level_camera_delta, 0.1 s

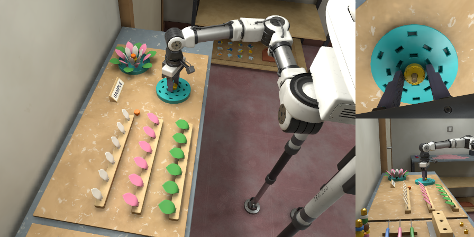R 13 807 849, 0 100 -1, -48 0 -88, 39. Base. Camera 1652, 3 77 64, 100 -4 0

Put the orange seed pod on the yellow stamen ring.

R500495500500500500508 B500500500
